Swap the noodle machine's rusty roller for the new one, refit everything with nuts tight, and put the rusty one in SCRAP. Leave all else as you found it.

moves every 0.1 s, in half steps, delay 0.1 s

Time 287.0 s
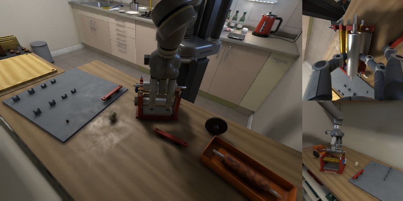C540 R514579369501593537500537407031t500473675i530594676m500527678r470594676e551465420

R500516500
R500514500
R500514500
R500512500
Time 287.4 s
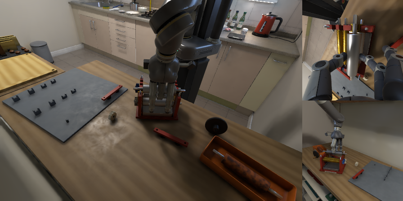C540 R514583369502593537500537407031t500473675i530594676m500527678r470594676e550466418

R499506502
hold
R500498500
hold
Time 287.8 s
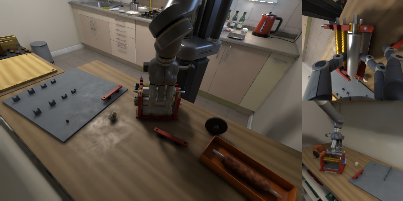C540 R514585369502593537500537407031t500473675i530594676m500527678r470594676e550467418

hold
hold
R500506500
R500516500
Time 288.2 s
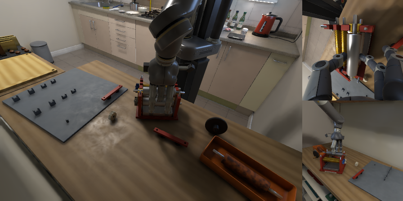C540 R514585369502593537500537407031t500473675i530594676m500527678r470594676e550467418

R500520500
R500516500
R499508502
hold
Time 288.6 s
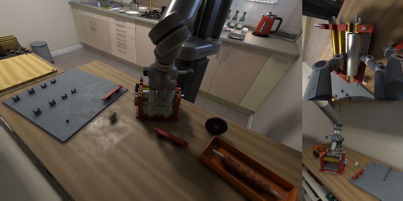C540 R514589368502593537500537407031t500473675i530594676m500527678r470594676e550469416

hold
hold
R500500500t500514495m500476491
Rt500499500m500499500
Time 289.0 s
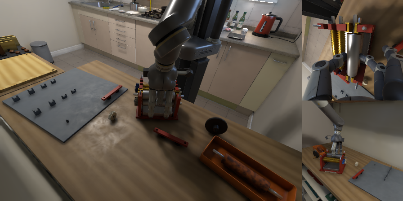C540 R514590369502593536500536407031t500473675i530594676m500527678r470594676e550469416

Rt500498500m500501500
Rt500498500m500502500
Rt500497500m500503500
Rt500492500i500509496m500507499r500509496
Rt500492500i500517491r500519490
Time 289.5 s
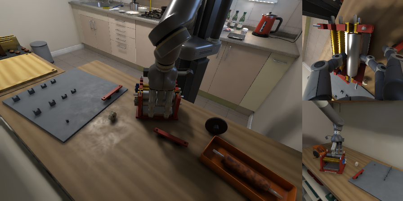C540 R514590369502593536500536407037t500470675i530594676m500531678r470594676e550469416

Ri500520488m500504500r500518490
Ri500516489r500516490
Ri500514489r500513491
R501492498i500510492r500511492
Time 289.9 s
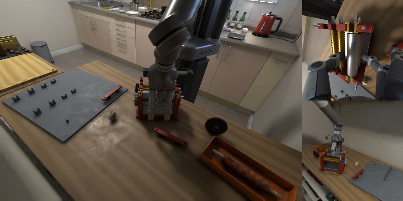C540 R514590369502593536500536407050t500463675i530614666m500536678r470613666e550469416

R500476496t500499501i500507495
R502456492r500503497
R501436487497500501500i500501499
R485428484491504505500
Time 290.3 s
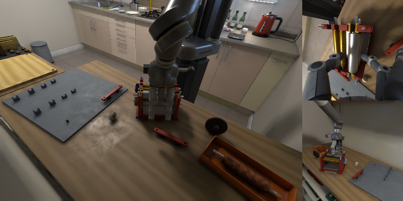C540 R514585367502593536500536407051t500461676i530625657m500536678r470623659e550467417

R458436487486512507500r500504496e499474530
R428456489481520509500i500501499
R409476487475524511500
R398490488473528510500
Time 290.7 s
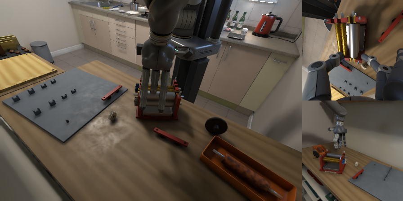C540 R505571364499597526490526404052t500461676i530624657m500536678r470622660e549462424

R395500489472530509500
R396514487471528506500
R402532488472528505500
R415556489476524504500
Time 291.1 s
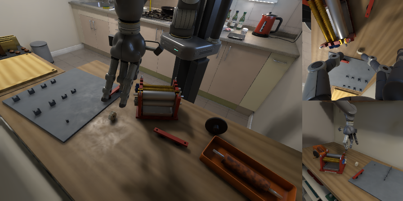C540 R482571361497600506468505405052t500461676i530625657m500536678r470622660e541460426

R433578491480518504500
R454590494483514503500e469532472
R473592496488508501500e475534469
R487580500495504502500
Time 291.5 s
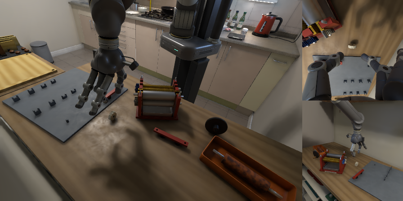C540 R467587358495600492454490412052t500461676i530625657m500536678r470622660e532466421

R496560500
R502536501
R502514501
hold
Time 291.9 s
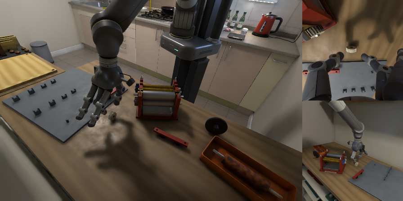C540 R465600358494599490452488413052t500461676i530625657m500536678r470622660e528472417

hold
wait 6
R500502500
hold
hold
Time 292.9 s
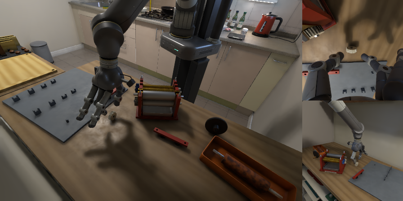C540 R465600358494599490452488413052t500461676i530625657m500536678r470622660e528472417

hold
R500514500t500501500
R500528500
R500534500
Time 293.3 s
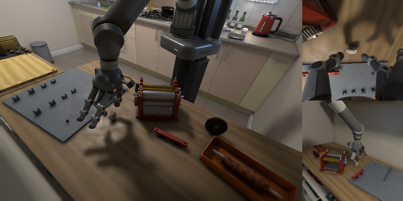C540 R465603358494599490452488413051t500461676i530625657m500536678r470622660e528472416

R502532501
R500528500
R500522500
R500512500
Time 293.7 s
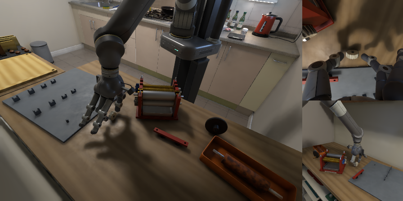C540 R465610358494599490452488413051t500462676i530625657m500536678r470622660e526476414

hold
hold
Rt500505500m500496500r500503497
Rt500513500m500488500
Rt500513500m500488500
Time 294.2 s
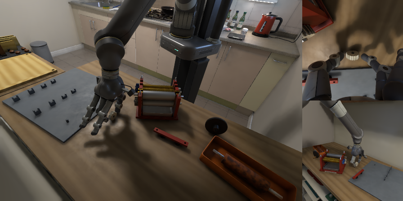C540 R465610358494599490452488413050t500463676i530625657m500536678r470622660e526477413

Rt500513500m500488500
Rt500505498i500499501m500493497r500503497
Rt500515494i500494505m500475490r500500499
Rt500524488i500493506m500460480r500497503
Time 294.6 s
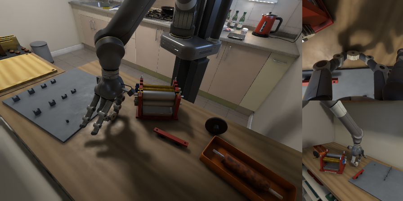C540 R465610358494599490452488413033t500472677i530625657m500528679r470621661e526477413

Rt500528487i500492506m500458479r500494505
Rt500529487i500492506m500457479r500494505
Rt500528488i500492506r500493505
Ri500492505
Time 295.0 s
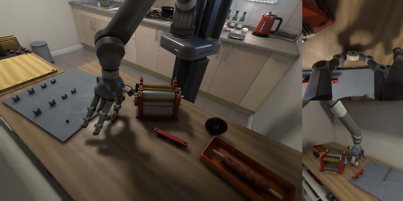C540 R465610358494599490452488413030t500473675i530616664m500526677r470615666e526477413

Ri500492505r500496503
Ri500492505r500495503
R499498502i500492505r500496502
R499486502i500492505r500499501
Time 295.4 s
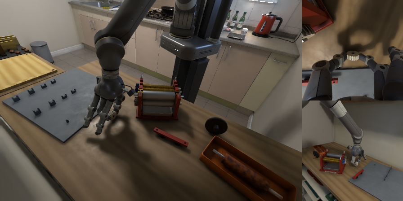C540 R465610358494599490452488413030t500473675i530606670m500526677r470609670e526477413

R500468500i500492504r500497502
R504446502503498499500
R505432503505496498500i500496502r500499501
R513422506513490500500
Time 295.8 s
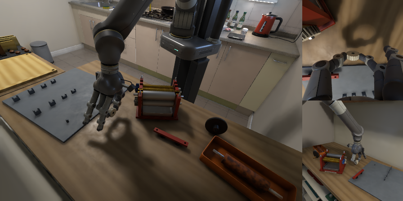C540 R465604358494599490453489413030t500473675i530597675m500526677r470605672e527473416

R522422510525484498500
R527442513532478497500i500499500r500502498
R527468513536476494500
R527486513536476493500e514536465
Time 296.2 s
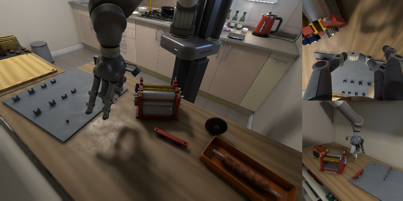C540 R470588360496600505463503407030t500473675i530595676m500526677r470606672e533469418

R529496513536476493500r500496502e511542461
R533502515537476491500r500493504
R531506514536478488500
R527510513532480488500r500495503
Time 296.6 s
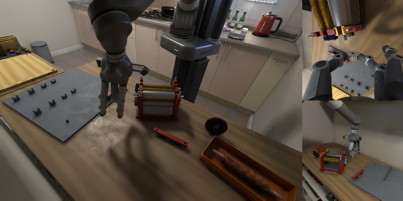C540 R476586364498595531482530406030t500473675i530595676m500526677r470603672e535477411

R525512512529482489500
R520514509522488490500
R510516507514492493500
R502510505
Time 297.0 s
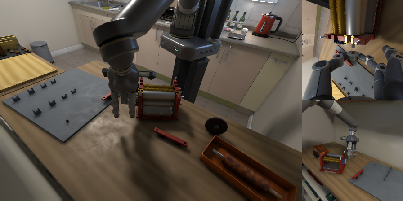C540 R482588367500587550497550414030t500473675i530595676m500526677r470599675e535486404

R502504501503500499500
R502500501
hold
hold
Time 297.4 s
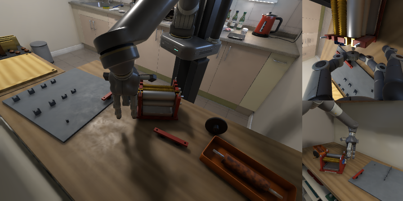C540 R482589368500585553499553415030t500473675i530595676m500526677r470599675e534488403

hold
hold
R505502503
R510504502
R513502501
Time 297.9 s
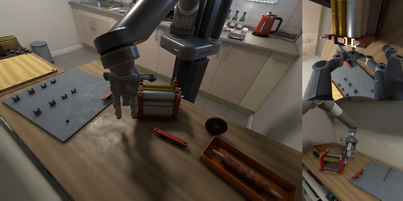C540 R483589368500585553499553415030t500473675i530595676m500526677r470599675e534488403

R511500501
R511500501
R511500501499500497500
R509500500
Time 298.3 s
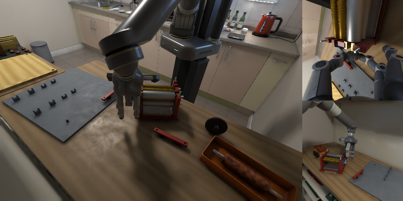C540 R485590368500585553499553415030t500473675i530595676m500526677r470599675e536487403

R509500500500500500500
R509500500
hold
hold
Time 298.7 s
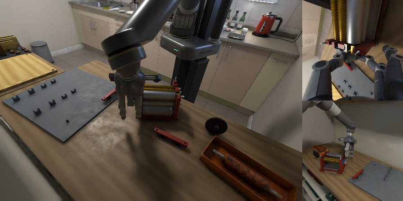C540 R487590368501585553499553415030t500473675i530595676m500526677r470599675e536486404

hold
R504500500
R509500500
R513500501
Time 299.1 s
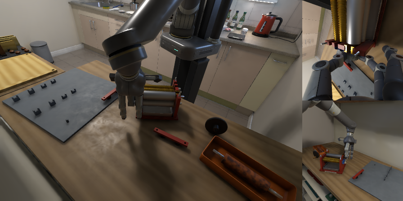C540 R487590368501585553499553415030t500473675i530595676m500526677r470599675e537486404

R513500501
R512500499
R511500501
hold
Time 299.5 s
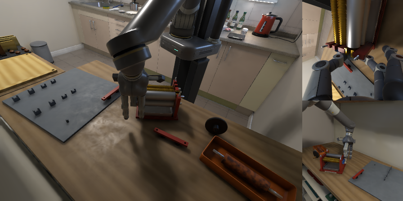C540 R490590368501585553499553415030t500473675i530595676m500526677r470599675e538485404

hold
R502500501
R500500500
R498500499
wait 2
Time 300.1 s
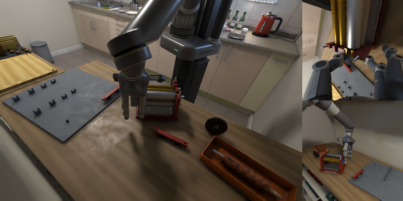C540 R490590368501585553499553415030t500473675i530595676m500526677r470599675e538485404

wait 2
Rt500515495m500476492
Rt500499500m500499500
Rt500498500m500501500
Rt500498500m500502500
Rt500497500m500503500
Rt500492500i500509496m500507500r500507496
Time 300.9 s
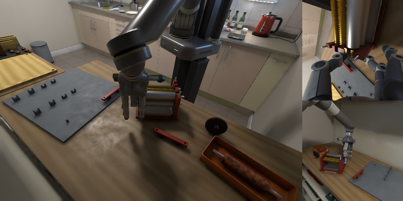C540 R490590368501585553499553415035t500470676i530595676m500529678r470599675e538485404

Rt500491500i500517491m500507500r500514491
Rt500494500i500517490m500504500r500515490
Ri500516489r500515490
Ri500514489r500514490
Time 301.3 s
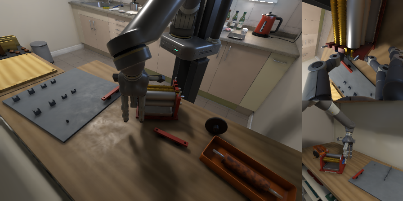C540 R490590368501585553499553415049t500463676i530611668m500535678r470612667e538485404

R499492497i500511492r500510492
R501480489i500507495
R500472487496500500500i500503497r500503497
R501470489489500499500i500501499r500504497
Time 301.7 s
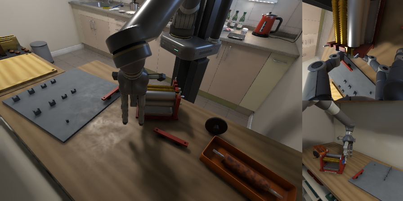C540 R490587366501585552499552415049t500462676i530624658m500535678r470622660e538485404

R500466496482500501500i500501499
R501460498473500501500i500504496
R496452505470508504500r500501499
R486446516473526510500i500503497e518434557
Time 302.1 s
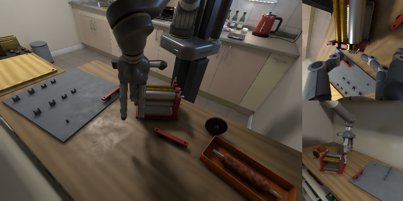C540 R490579365500593538498538407049t500462676i530622659m500535678r470625657e539475411

R471454529479550517500i500504496
R458470543483576523500i500504496
R448484551486592525500i500503497
R446492555487598523500
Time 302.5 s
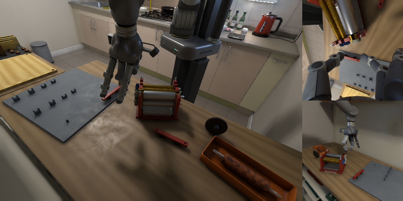C540 R482571372500597523452520415049t500462676i530622659m500535678r470625657e542463422

R447498553486600520500e513488515
R447504553485598517500i500503497e514494508
R447514553486598516500
R446530555485598513500
